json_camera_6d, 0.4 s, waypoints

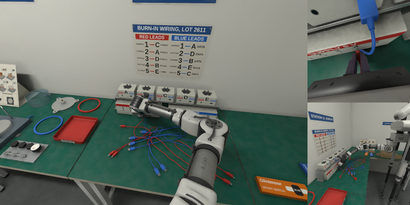R -62 76 884, 7 32 95, 99 10 -11, 11. Base. Head 7 39. Camera 657, 0 -78 -63
{"arm": {"position": [-0.062, 0.076, 0.884], "rotation": [0.125, -0.943, 0.308, 0.990, 0.095, -0.109], "gripper": 0.011}, "base": [0.000, 0.000, 0.000], "head": [0.126, 0.675]}

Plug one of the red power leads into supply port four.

{"arm": {"position": [-0.059, 0.068, 0.896], "rotation": [0.126, -0.945, 0.301, 0.990, 0.098, -0.107], "gripper": 0.000}, "base": [0.000, 0.000, 0.000], "head": [0.125, 0.675]}
